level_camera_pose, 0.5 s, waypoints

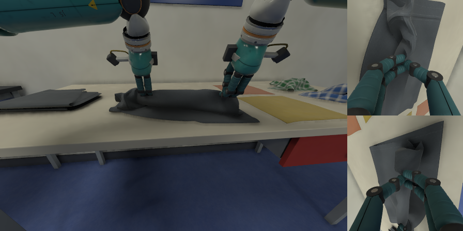R 159 87 347, 1 84 54, -3 54 -84, 0, tips 0 -8 146, 12 4 147, -12 4 147. L -91 96 400, -6 85 53, -8 -53 84, 0, tips 0 5 145, 12 -7 147, -12 -4 146. Base. Head 0 26. Camera 973, 0 44 90, 100 0 0
R540522337501584554497554416000t500500500i500500500m500500500 L477524350494585553492447584000t500500500i500500500m500500500 B500500500 E500500

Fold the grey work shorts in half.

R541529329500573568499568427000t500530481i500476487m500476487 L478530344492573568493432573000t500473482i500523487m500521488
